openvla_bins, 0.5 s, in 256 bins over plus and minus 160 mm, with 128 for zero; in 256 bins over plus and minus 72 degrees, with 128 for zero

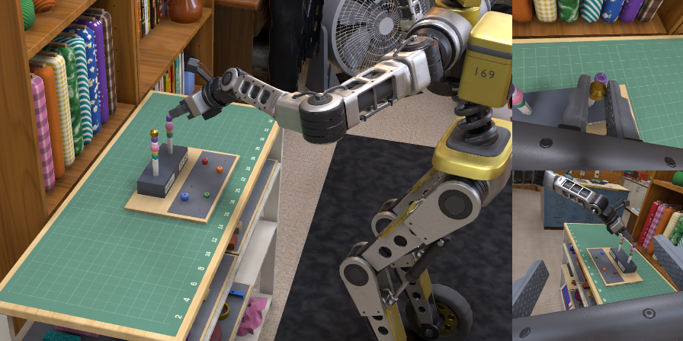R 259 -463 2087, -58 50 -64, -75 -64 18, 110. L -185 -142 1934, -70 23 68, 54 -44 71, 17. Camera 1864, 4 -84 -55

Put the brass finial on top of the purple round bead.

128 128 128 128 128 128 255 125 123 131 128 129 128 23
